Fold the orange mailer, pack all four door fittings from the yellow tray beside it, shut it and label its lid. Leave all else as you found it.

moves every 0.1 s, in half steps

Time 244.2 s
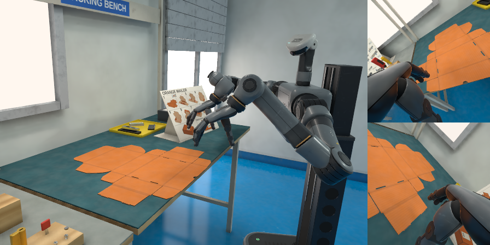C514 R525585586500600500401500511096t517487622i529606624m506607625r482607621e572542671 L529571483500600500599500489096t517513622i529394623m506393625r482393621e619580459

hold
R500496500 L500496500
R500488500e500488500 L500488500e500488500
R500478500e500478500 L500478500e502478500
R502468500e500468500 L502468500e502468500
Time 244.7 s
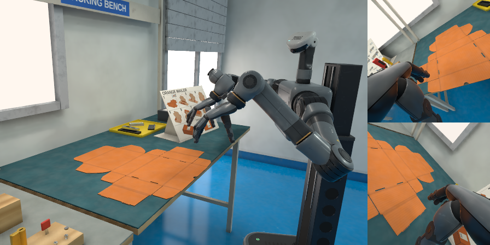C514 R525581586500600500401500511096t517487622i529606624m506607625r482607621e572540671 L529567483500600500599500489096t517513622i529394623m506393625r482393621e619578459

R502460502e500462500 L502460502e498462500
R500450502e500456500 L500450502e496456498
R500452500e500456500 L500452500e496456498
R500458500e500460500 L500458500e498460500
R500460500e500460500 L500460500e500460500
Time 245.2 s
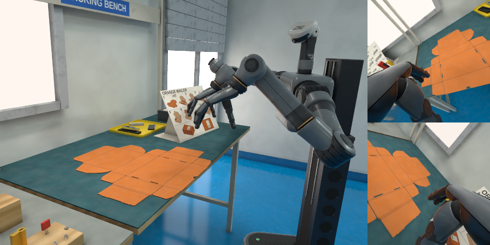C514 R525570586500600499401500511096t517487622i529606624m506607625r482607621e572528671 L529556483500600500599500489096t517513622i529394623m506393625r482393621e618566458

R500460500e500460500 L500460500e500460500
R500462500e500460500 L500462500e502462500
R500460500e500460500 L500460500e500460500
R500462500e500460500 L500462500e502460500
R500460500e500460500 L500460500e500460500
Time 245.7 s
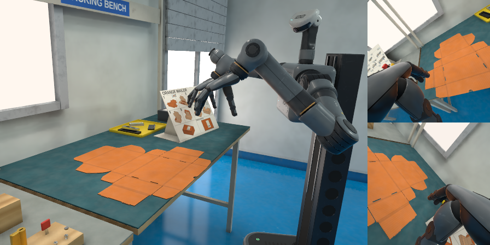C514 R525559586500600500401500511096t517487622i529606624m506607625r482607621e572517671 L529545483500600500599500489096t517513622i529394623m506393625r482393621e618555458

R500462500e500462500 L502462500e500462500
R500464500e500464500 L502464500e500464500
R500466500e500466500 L500466500e500466500
R500462500e500464500 L500462500e498464500
R500464502e500464500 L500464500e500464502
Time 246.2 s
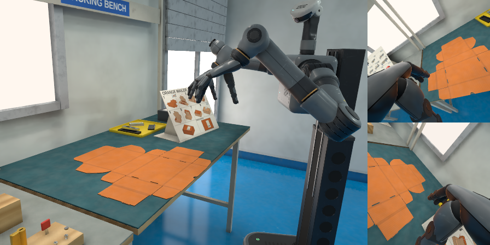C514 R525547586500600499401500511096t517487622i529606624m506607625r482607621e572507671 L529534483500600500599500489096t517513622i529394623m506393625r482393621e618545458

R500460502e500460500 L500460500e500460500
R502462500e500462500 L500462502e500462500
R502462500e500464500 L500462500e500462500
R500462500e500462500 L500462500e500462500
R500466500e500462500 L500464500e502464500
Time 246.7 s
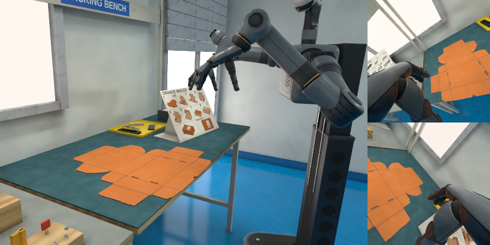C514 R525537586500600500401500511096t517487622i529606623m506607625r482607621e572497671 L529523483500600500599500489096t517513622i529394623m506393625r482393621e618534458

R500472500e500466500 L500472500e506468502
R500484500e500478500 L500484500e506478504
hold
R500500500
hold
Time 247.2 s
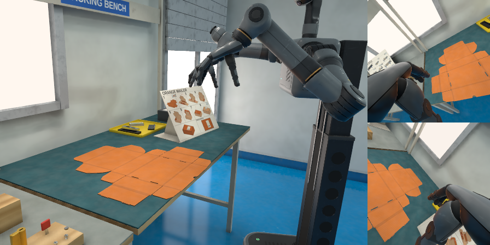C514 R525534586500600500401500511096t517487622i529606623m506607625r482607621e572492671 L529521483500600500599500489096t517513622i529394623m506393625r482393621e619530459

hold
hold
B500500501
B500500505
B500500514
B500500524
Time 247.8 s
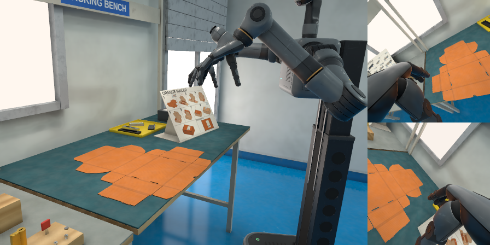C514 R525534584500600499400500510096t517487622i529606623m506607625r482607621e570492669 L530520482500600499600500491096t517513622i529394623m506393625r482393621e621530458

L502500498 B500500532
R502498496 L504500496 B500500539
B500500546
B500500553
B500500559
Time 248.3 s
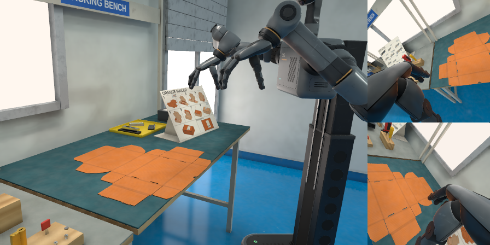C514 R525534564500600499400500494096t517487622i529606623m506607625r482607621e557492655 L547520464500600499600500507096t517513622i529394623m506393625r482393621e640530455

R502500498 B500500564
L502500498 B500500569
B500500574
B500500578
L502498500 B500500580
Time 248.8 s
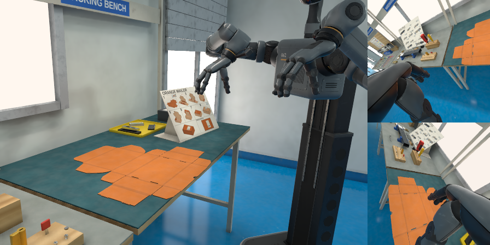C514 R532534534500600499404500470096t517487622i529606623m506607625r482607621e540492627 L577520442500600500595500530096t517513622i529394623m506393625r482393621e673530457

B500500581
L502498502 B500500582
B500500582
B500500581
B500500579
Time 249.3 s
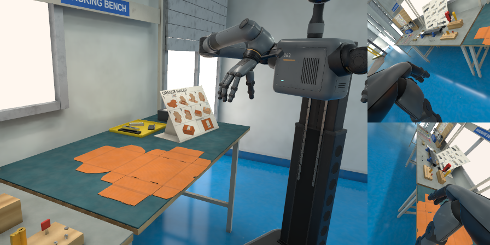C514 R554534497500600499420500440096t517487622i529606623m506607625r482607621e530492591 L628520425500600500580500560096t517513622i529394623m506393625r482393621e710530469

B500500575
B500500572
B500500567
B500500562
L498500500 B500500556
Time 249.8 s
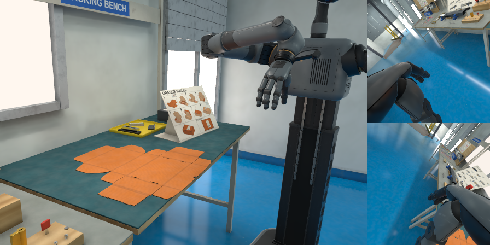C514 R579534474500600500439500421096t517487622i529606623m506607625r482607621e531492558 L669520424500600500561500579096t517513622i529394623m506393625r482393621e736530489

B500500549
B500500542
L496498502 B500500534
R496500502 B500500527
B500500519
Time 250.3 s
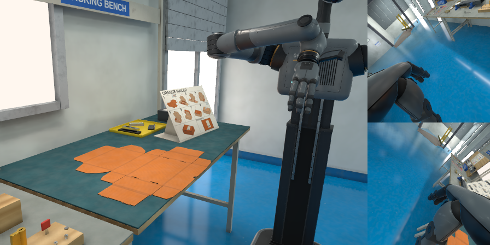C514 R596534464500600500452500413096t517487622i529606623m506607625r482607621e535492540 L692520429500600500548500588096t517513622i529394623m506393625r482393621e749530503

L498500500 B500500510
B501500502
B507500499
R496500500 B515500499
L496502494 B523500500
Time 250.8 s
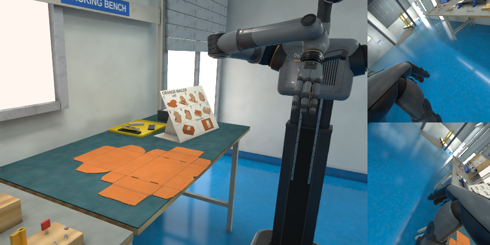C514 R596534462500600499453499412096t517487622i529606623m506607625r482607621e534492535 L693520428500600499547501589096t517513622i529394623m506393625r482393621e749530502

B531500500
B538500500
B545500500
R500500498 B551500500
L498500498 B556500500
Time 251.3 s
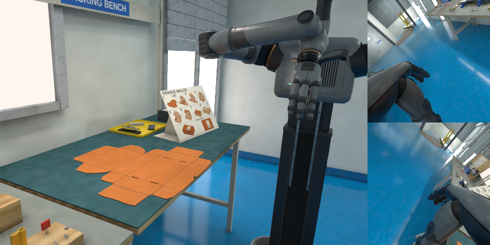C514 R586534441500600499453499412096t517487622i529606623m506607625r482607621e524492516 L683520408500600499547500589096t517513622i529394623m506393625r482393621e738530482

B560500501
B564500501
B567500501
B568500501
B568500501
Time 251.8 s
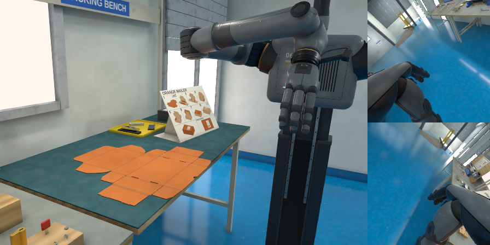C514 R569534409500600499453500412096t517487622i529606623m506607625r482607621e507492484 L666520376500600500546500589096t517513622i529394623m506393625r482393621e722530451

B568500500
B567500500
B564500500
B560500500
B556500501
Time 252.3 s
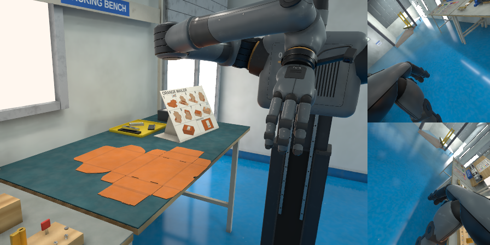C514 R552534377500600500453500412096t517487622i529606623m506607625r482607621e490492452 L649520344500600500546500589096t517513622i529394623m506393625r482393621e705530419

B550500501
B544500501
B538500500
B531500500
B523500500
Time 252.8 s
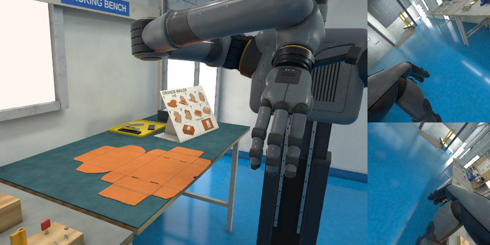C514 R542534356500600500454500411096t517487622i529606623m506607625r482607621e480492431 L638521323500600500546500589096t517513622i529394623m506393625r482393621e694530399

B514500500
B506500500
B501500497
B500500492
B500500484
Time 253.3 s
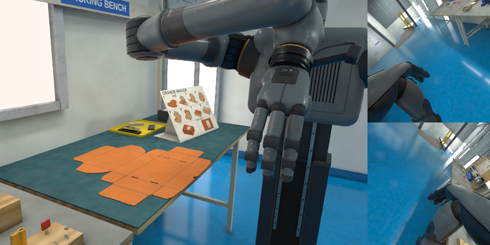C514 R540534354500600499453500412096t517487622i529606623m506607625r482607621e478492429 L636520320500600500547500588096t517513622i529394623m506393625r482393621e692530394

B500500476
R494502498 L494500496 B500500469
B500500463
B500500457
B500500452
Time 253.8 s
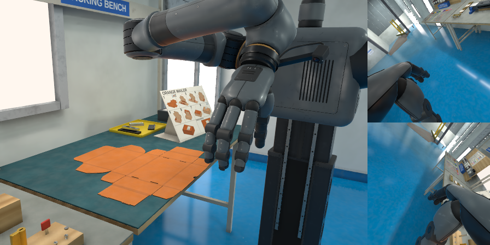C514 R527534360500600500444500417096t517487622i529606623m506607625r482607621e474492443 L620520316500600500556500583096t517513622i529394623m506393625r482393621e682530383

B500500446
R498500500 L498500500 B500500441
B500500437
R498500502 B500500432
L498500502 B500500428
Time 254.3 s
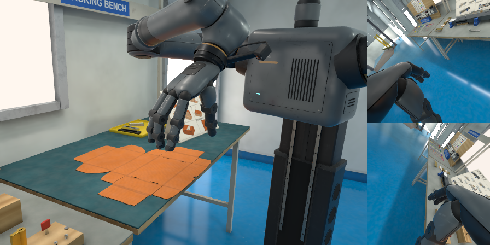C514 R502534380500600500425500434096t517487622i529606623m506607625r482607621e471492472 L581520314500600500574500567096t517513622i529394623m506393625r482393621e660529364

B500500424
B500500422
B500500419
B500500417
L500498502 B500500416
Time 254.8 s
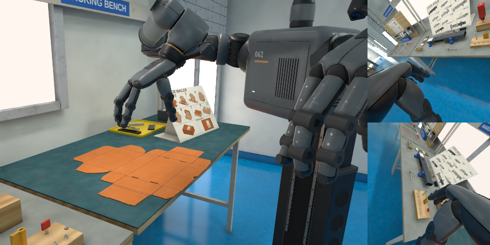C514 R480534411500600499409500459096t517487622i529606623m506607625r482607621e478492508 L536520325500600500591500541096t517513622i529394623m506393625r482393621e626529349

B500500416
B500500416
B500500417
B500500418
B500500420
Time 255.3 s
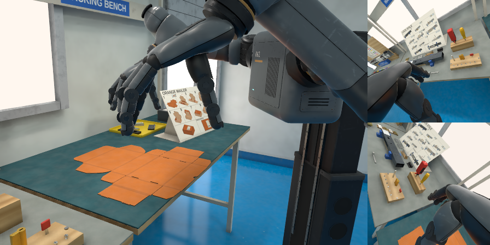C514 R468534449500600499401500489096t517487622i529606623m506607625r482607621e496492542 L494520350500600500599500511096t517513622i529394623m506393625r482393621e587529345

B500500423
B500500426
B500500429
B500500433
B500500438
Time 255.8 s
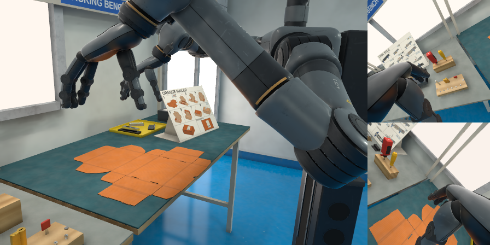C514 R468534484500600499402500517096t517487622i529606623m506607625r482607621e520492566 L465520382500600500599500483096t517513622i529394623m506393625r482393621e553529351

L502500498 B500500444
B500500450
B500500455
B500500461
R500500498 B500500467
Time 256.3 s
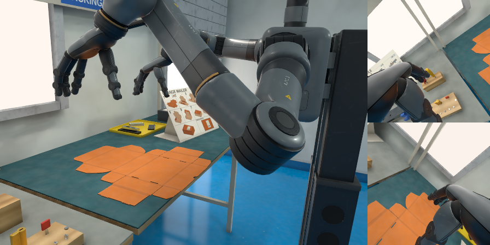C514 R473534508500600500407500536096t517487622i529606623m506607625r482607621e540492578 L451520408500600500594500465096t517513622i529394623m506393625r482393621e532529361

L502500498 B500500474
B500500481
B500500488
R500498496
L500500498
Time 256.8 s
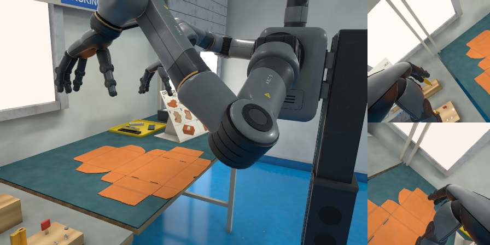C514 R476534515499600500409500542096t517487622i529606623m506607625r482607621e547492581 L448520417500600500591500459096t517513622i529394623m506393625r482393621e525530365

hold
hold
hold
hold
hold
Lm500513500r500505501
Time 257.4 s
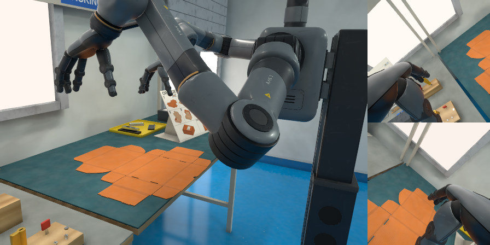C514 R476534515499600500409500542096t517487622i529606623m506607625r482607621e547491581 L448520416500600500591500459096t517513622i529394623m506394625r482393621e526530365

Lm500539491r502527499
Li500501500m500556469r505559478
Lm500545455r504557453
Lm500521463r502532450
Lm500505481
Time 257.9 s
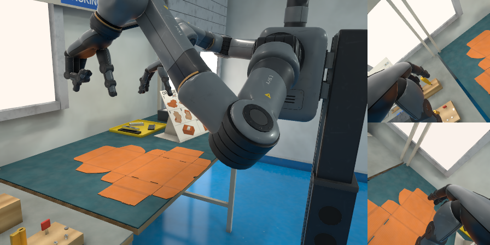C514 R476534515500600500409500541096t517487622i529606623m506607625r482607621e547491581 L448520416500600500591500459071t517513622i529395624m506455581r487460578e526530365

hold
Lr500500497
hold
Rm500487500r500495501
Rm500461491r502473499
Ri500499500m500444469r505441478
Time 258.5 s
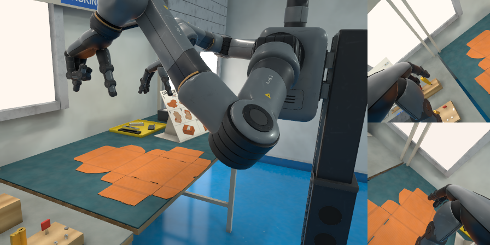C514 R476534515500600500409500541093t517487622i529606623m506588623r483596622e547491581 L448520416500600500591500459071t517513622i529395624m506456575r487460567e526530365

Rm500455455r504443453
Rm500479463r502468450
Rm500495481
Rm500499494r500498492
Rr500500497
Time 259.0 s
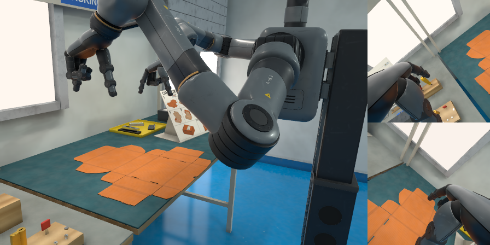C514 R476534515499600500409500542071t517487622i529605624m506544575r487539569e547491581 L448520416500600500591500459071t517513622i529395624m506456575r487460567e526530365

hold
R502502498498500498500
R507506491494500496500
R513512483487500493500e500504500
R518516475481500491500e504504504
R522518468475502488500e504510504
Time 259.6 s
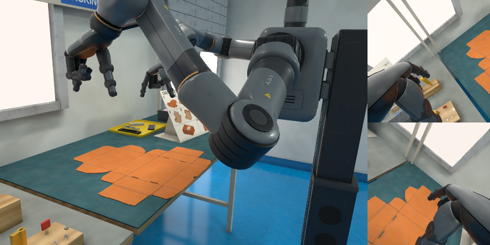C514 R478536511504599491409508541071t517487622i529605624m506544575r487540567e547492581 L448520416500600500591500459071t517513622i529395624m506456575r487460567e526530365

R527520462469502484500e504516506
R533518455462504481500e507516510
R538516447456506477500e511516509 Le502498500
R542510443452510473500e511518509
R542498439448514470500e511524507
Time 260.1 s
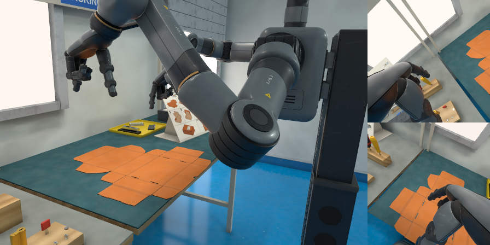C514 R487540498519589460414536538071t517487622i529605624m506544575r487540567e549497583 L448520416500600500591500459071t517513622i529395624m506456575r487460567e525530365

R538488437441518466500e515526511
R533476435437522460500e517526513
R528464442435528457500e515530507
R514450449432534453500e521530513
R499440460430538449500e521530511
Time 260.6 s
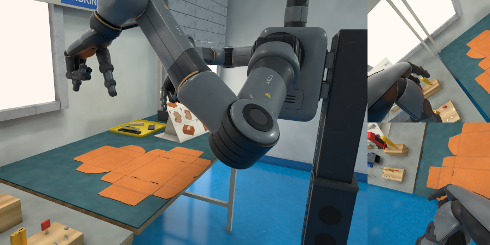C514 R497530478529536411447583516071t517487622i529605624m506544575r487540567e553504586 L448520416500600500591500459071t517513622i529395624m506456575r487460567e526530365

R480434475430542443500e523534510
R461436493429548437500e525534510
R443442512429552433500e527534510
R426450531431554429500e527536508
R415456538430556425500e518532503
